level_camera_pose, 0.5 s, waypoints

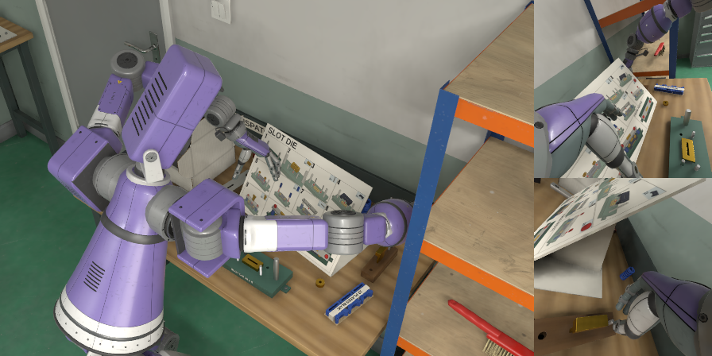R 360 1317 1198, 13 99 3, -24 0 97, 18, tips 15 31 125, 24 63 126, 7 64 126, -10 40 66. L -39 1157 1291, -5 97 -23, -100 -6 -4, 96, tips 15 12 123, 21 -106 124, 4 -106 125, -13 -107 122. Base. Camera 1398, 0 67 74, 100 1 0
R590829549513599503476500597018t500500500i500500500m500500500r500500500 L490789573495597477400494496096t500500500i500500500m500500500r500500500 B500500500

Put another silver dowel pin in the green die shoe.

R590837549513599502476501597018i500501500
